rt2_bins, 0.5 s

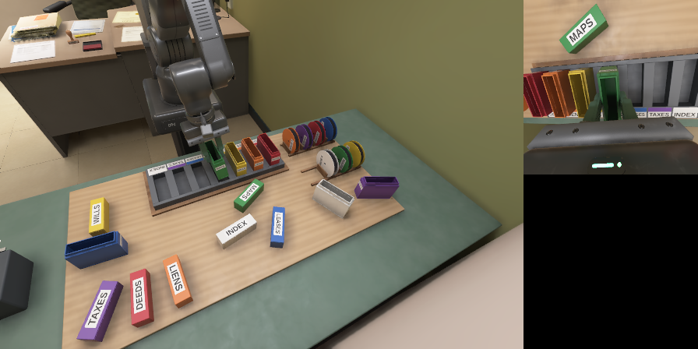R 447 11 97, 7 12 -99, 2 -99 -12, 31. Base. Camera 942 -89 575, -59 31 -75, 42 91 4

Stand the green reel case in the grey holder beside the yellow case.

0 128 130 112 114 137 129 190 128 128 128
